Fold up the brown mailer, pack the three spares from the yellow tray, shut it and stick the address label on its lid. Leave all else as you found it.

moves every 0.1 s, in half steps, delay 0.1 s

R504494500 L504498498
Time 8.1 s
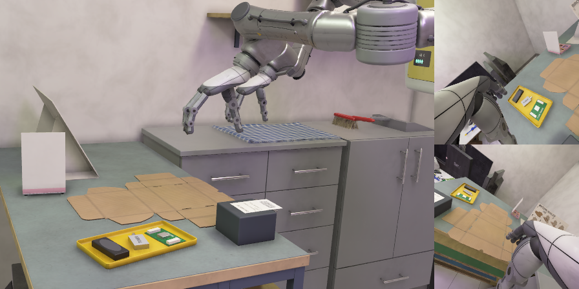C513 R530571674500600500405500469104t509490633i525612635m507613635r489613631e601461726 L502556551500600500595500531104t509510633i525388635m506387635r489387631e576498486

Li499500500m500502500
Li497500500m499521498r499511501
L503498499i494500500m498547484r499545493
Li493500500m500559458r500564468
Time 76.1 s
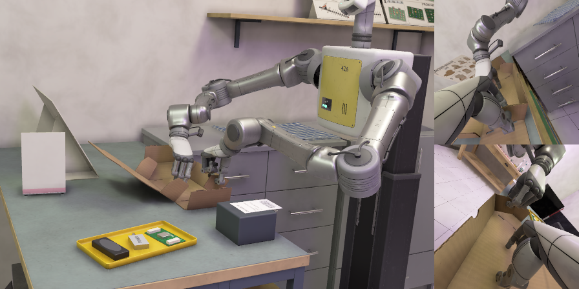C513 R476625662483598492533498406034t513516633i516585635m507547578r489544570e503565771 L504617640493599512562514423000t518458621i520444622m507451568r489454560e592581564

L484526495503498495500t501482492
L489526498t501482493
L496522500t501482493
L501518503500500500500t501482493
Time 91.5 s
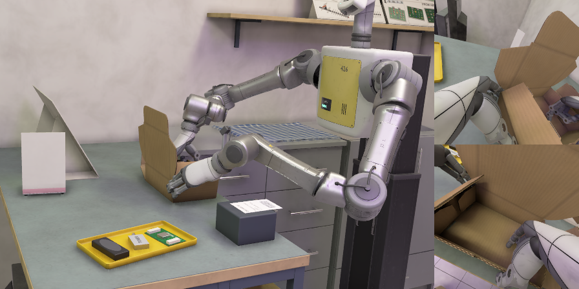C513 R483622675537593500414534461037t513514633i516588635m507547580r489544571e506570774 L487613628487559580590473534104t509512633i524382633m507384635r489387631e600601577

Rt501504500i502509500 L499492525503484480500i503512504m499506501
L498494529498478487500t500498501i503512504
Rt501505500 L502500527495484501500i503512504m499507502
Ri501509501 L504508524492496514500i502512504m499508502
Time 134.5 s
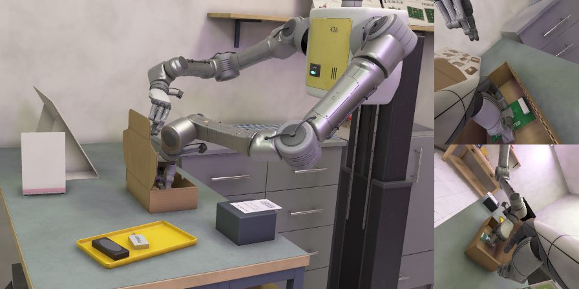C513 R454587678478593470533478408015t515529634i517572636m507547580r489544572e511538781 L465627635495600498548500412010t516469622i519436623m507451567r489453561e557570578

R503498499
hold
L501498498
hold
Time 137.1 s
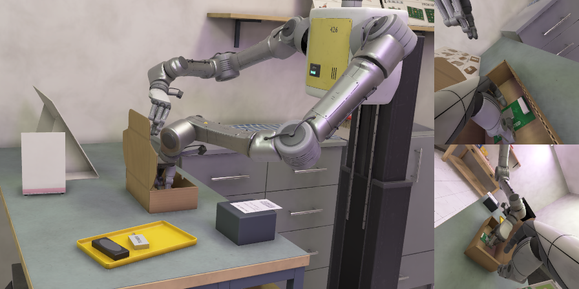C513 R454587678478593470533478408015t515529634i517572636m507547580r489544572e511538782 L465625635496600498548500412015t516471622i518427624m507453579r489456571e557569577

L504420498m500500501
L504404498
L503392499
L503394499
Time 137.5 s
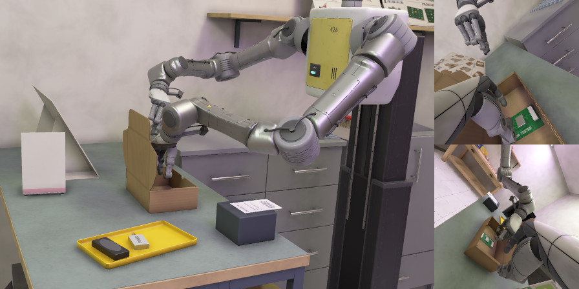C513 R454587678478593470533478408015t515529634i517572636m507547580r489544572e511538782 L465609635495600498548500413015t516471622i518427624m507453580r489456571e556567574

L502428501
L503470499
hold
hold
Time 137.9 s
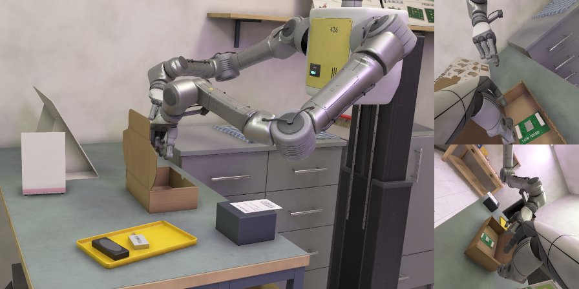C513 R454587678478593470533478408015t515529634i517572636m507547580r489544572e511538782 L465597635496600498548500412015t516471622i518427624m507453580r489456571e552562571

hold
Lt499503503i499495504
Lt497513510i498483511
Lt495527512i498470511
Lt494532508i500468506
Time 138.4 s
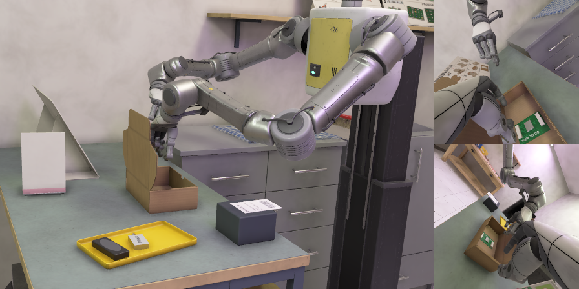C513 R454587678478593470533478408015t515529634i517572636m507547580r489544572e511538782 L465597635496600498548500412022t515475626i516421629m507453580r489456571e552562570

Lt496526501i501479500
Li501490498
hold
hold
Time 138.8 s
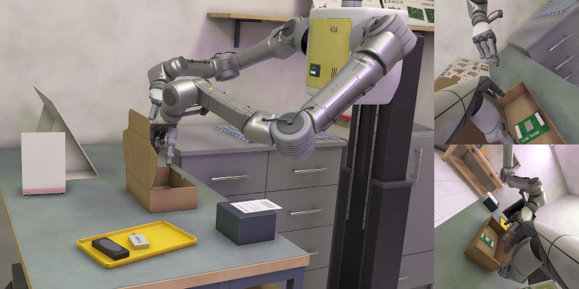C513 R454587678478593470533478408015t515529634i517572636m507547580r489544572e511538782 L465597635496600498548500412071t509508634i516388634m507453580r489456571e552562571

L531502458500484500500t501496500i500501500
L556504417502466501500t501492501i500503500
L572506394502458501500t502490501i500505500
L575504393502458501500t502490501i500506499
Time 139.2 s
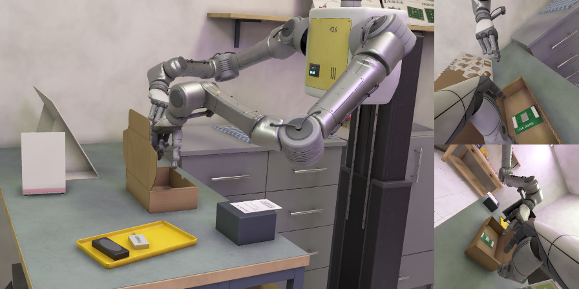C513 R453587678478593469533478408015t515529634i517572636m507547580r489544572e511538782 L470598627496600498558500418065t509505633i516396637m507453580r489456571e560566565

L573506397501458498500t502489500
L567508398501456498500t502489500e596530465
L555506398501456498500t502490500i500503499e588524474
L545506396501456498500t502490500i500506500e575518480
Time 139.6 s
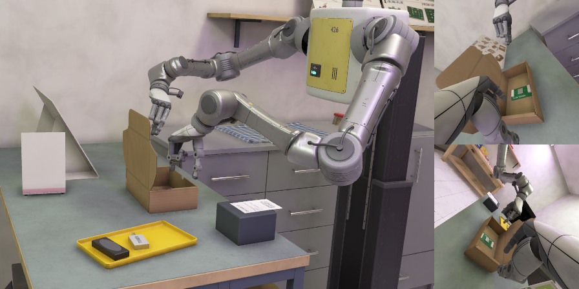C513 R454587678478593470533478408015t515529634i517572636m507547580r489544572e511538782 L486600603496600498582502443047t512491634i516402636m507453580r489456571e586574553

L519506397501454498500t502491500i500510500
L494506395501448498500t501497500i500511500
L465504396500444500500t500499500i500510500
L443504397500444500500t500499500i500504500
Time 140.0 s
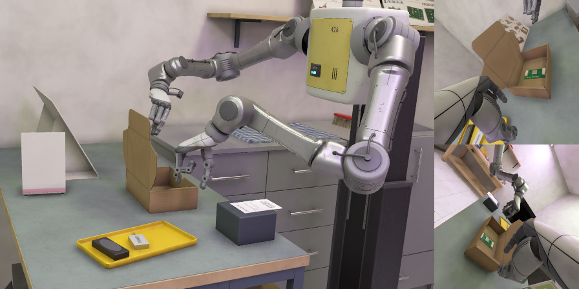C513 R454587678478593470533478408015t515529634i517572636m507547580r489544572e511538782 L488601584498600499595502469033t513482634i516412636m507453580r489456571e593576552

L432504400500442500500t500499500i500503500
L429502401500442500500t500499500
L429502401499442502500i500504500
L429502398499442502500t500495499i500508499m500500498r500500499
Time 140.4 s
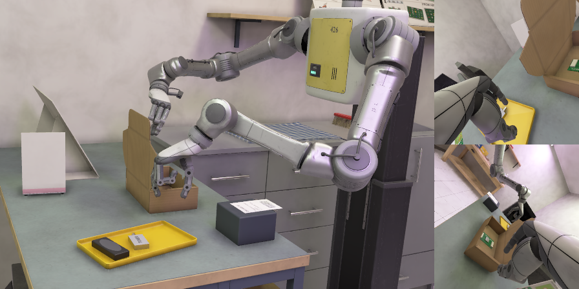C513 R454587678478593470533478408015t515529634i517572636m507547580r489544572e511538781 L475602563499600499600501510030t513482634i516418636m507453580r489456571e585575556

L431502399499442502500t500499500i500500499m499500500r500500501
L431502399499442502500i500497500m500500501
L429502401499442502500m500500501r500500501
L435502407497446501500
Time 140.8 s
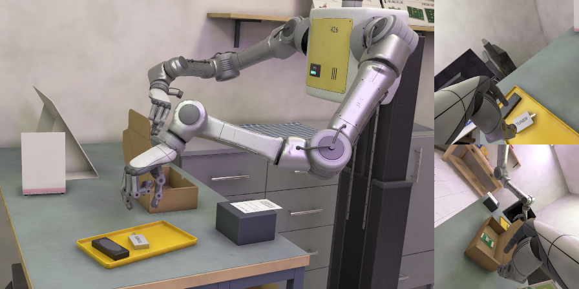C513 R454587678477593470533478408015t515529634i517572636m507547580r489544572e511538782 L458603540500600501585500553028t514480634i517419635m507453580r489456572e564567562

L459498440497464501500
hold
L502496497
hold
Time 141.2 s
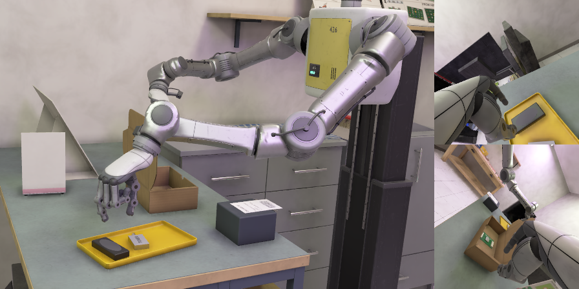C513 R453587678478593470533478408015t515529634i517572636m507547580r489544572e511538782 L450604530501600501572499569029t513480634i516418636m507453580r489456572e556561564

L500504500
L489534507499500502500
L477562514
L480574514
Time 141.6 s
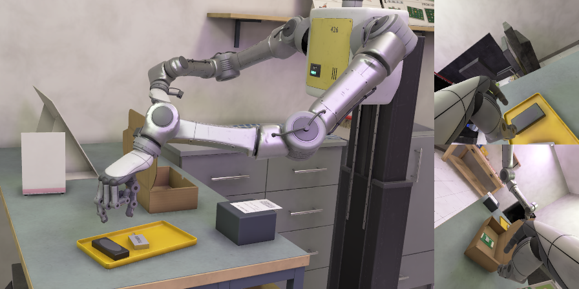C513 R454587678478593470533478408015t515529634i517572636m507547580r489544572e511538782 L450606530500600500572500569029t513480634i516418636m507453580r489456572e555561565

L488566509
L498556503
L502544501
L505526499
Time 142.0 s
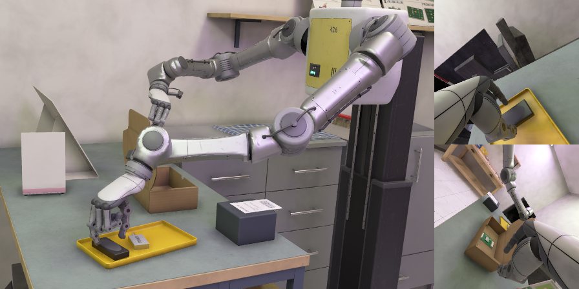C513 R454587678478593470533478408015t515529634i517572636m507547580r489544572e511538782 L446621532500600500572500569029t513480634i516418636m507453580r489456572e551560571

L504508500499500502500
hold
Lt501498500i500502500
Lt501494500i500505500
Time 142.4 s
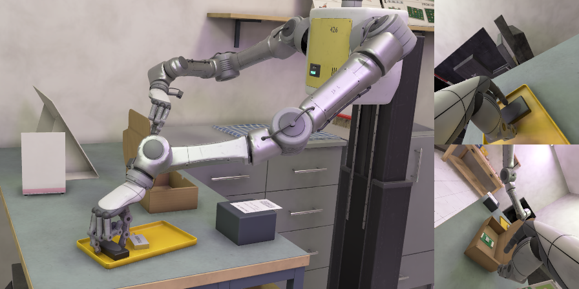C513 R454587678478593470533478408015t515529634i517572636m507547580r489544572e511538782 L446624532499600499572501569029t513480634i516418636m507453580r489456572e550560572

Li500505500
Li500505500
Lt500501500i500506500
Lt500496499i500505499r500500499
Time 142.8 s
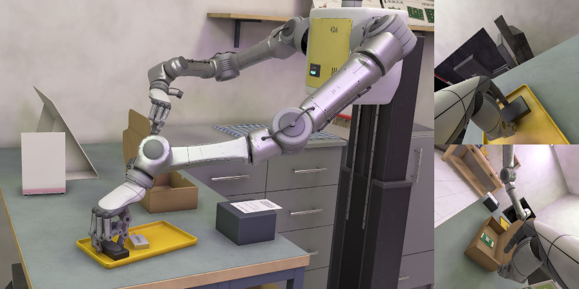C513 R454587678478593470533478408015t515529634i517572636m507547580r489544572e511538782 L446624532499600499572501569022t514476634i517422636m507453580r489456572e550561572

Lt501490498i501510498m500500497r500500497
Lt501484497i501513497
Lt501485497m500500496r500500497
Lt501484497i501514497m500500497r500500497
Lt501485497m500500497r500500497
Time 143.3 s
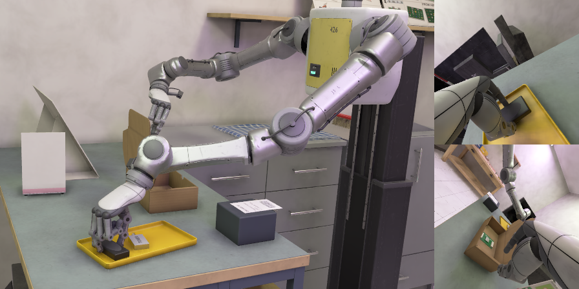C513 R454587678478593470533478408015t515529634i517572636m507547580r489544572e511538782 L446624532499600499572501569020t514475634i516424635m507453577r489456569e550561572

Lt501485497m500500497r500500497
Lt501485497m500500497r500500497
L503492499t501485497m500500497r500499497
L504472500t500485497m500500497r500499497
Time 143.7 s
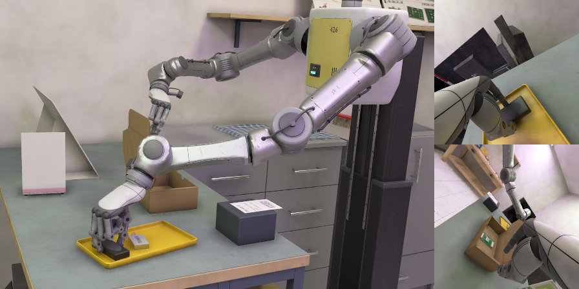C513 R454587678478593470533478408015t515529634i517572636m507547580r489544572e511538782 L446624532499600499572501569020t514475634i516424635m507453573r489456564e550560572

L509450505500502500500t500485497m500500497r500499497e513502480
L521440520500508500500t500486497m500500497r500499498e531516472
L535442535500518500500t500486497m500499498e547528473
L551454555499536502500t500486497r500498499
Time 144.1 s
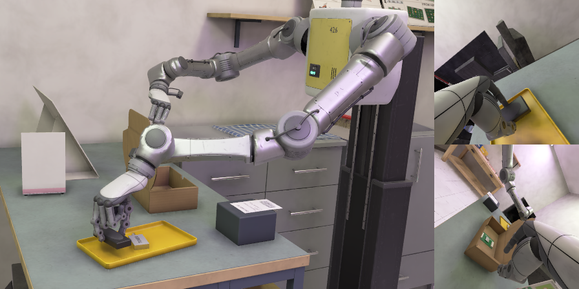C513 R454587678478593470533478408015t515529634i517572636m507547580r489544572e511538782 L447616534499600499574502568020t514475634i516424636m507453569r489455561e555563568

L564466572499552502500t500486497m500499499
L575474584500560500500t500486497
L580478588500560500500t500486497
L580482591500560500500t500486497
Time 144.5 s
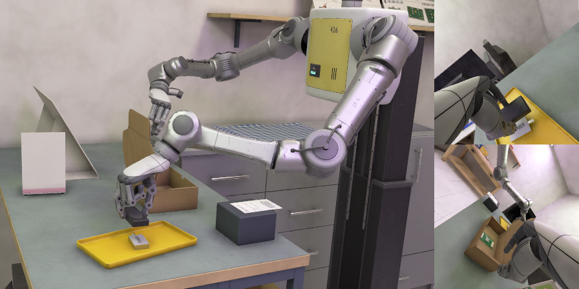C513 R454587678478593470533478408015t515529634i517572636m507547580r489544572e511538782 L459609548497600498591504541021t514475634i516424635m507452568r489453560e572573562

L581482594500562500500t500486497i503515497e572510462
L581482594500562500500t500486497e564500460
L581482594503562499500t499486497
L579482593503560499500t499485496
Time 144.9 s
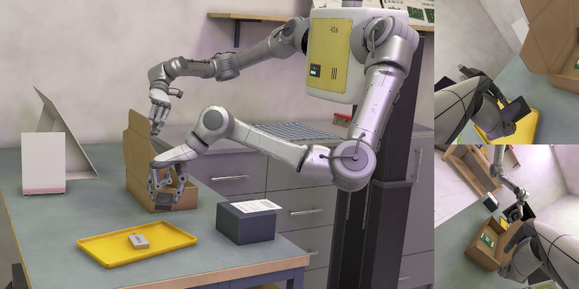C513 R454587678478593470533478408015t515529634i517572636m507547580r489544572e511538782 L476605567495600497600505499021t514475634i517424636m507452568r489453560e588576555

L572482593500560500500t500485496
L550486594500556500500t500485496
L524490595501550498500t500486497
L494494595501542498500t500486497
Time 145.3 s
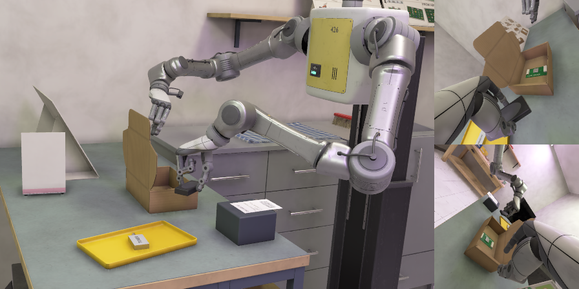C513 R454587678478593470533478408015t515529634i517572636m507547580r489544572e511538782 L489602587493600498591506458020t514475634i517424636m507452568r489453560e595574549

L469498596503534499500t500486497
L452500597502530501500t500486497
L446500596502528501500t500486497
L443500597499528502500t500486497
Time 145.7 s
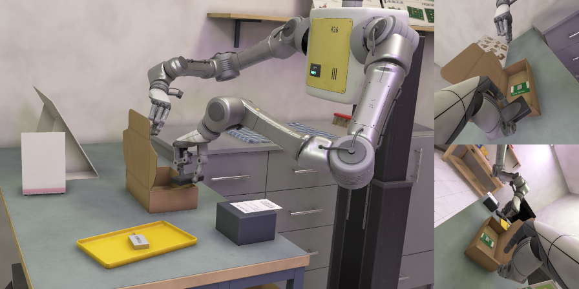C513 R454587678478593470533478408015t515529634i517572636m507547580r489544572e511538781 L483602609493600500575505434021t514475634i517424636m507452568r489453560e578572555

L443502594499528502500t500486497
L442502596501528503500t500486497
L443502594501528503500t500486497
L450508586501528503500t500485497
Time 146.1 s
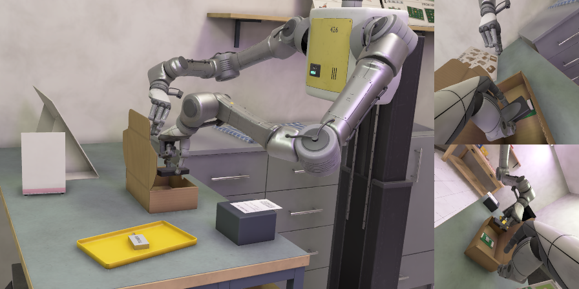C513 R454587678478593470533478408015t515529634i517572636m507547580r489544572e511538782 L472603626493600501562505422021t514475634i517424636m507452568r489453560e565568563

L456520572501526503500t500485497
L468536553501516503500t500485497
L480550537t500485497
L491562518t500485497
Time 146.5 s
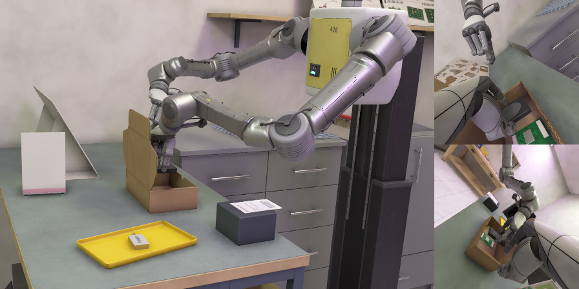C513 R454587678478593470533478408015t515529634i517572636m507547580r489544572e511538782 L462609643493600501548505412021t514475634i517424636m507452568r489453560e551564577

L498566508t500485497
L501562503t500485496
L501550498t500485496
L503530499t501485496
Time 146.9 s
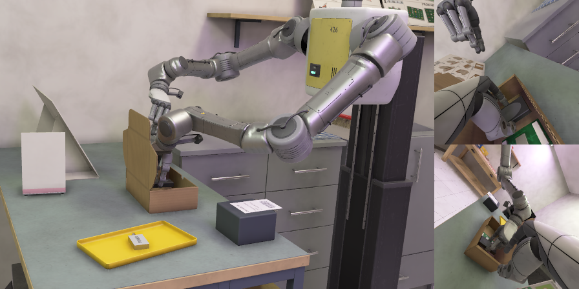C513 R454587678478593470533478408015t515529634i517572636m507547580r489544572e511538782 L460621645492600502548505412021t514475634i517424636m507452568r489453560e552567581

L504510498500500500500t500486497
Lt501486497
Lt501486497i501514496
Lt500489498i500511497
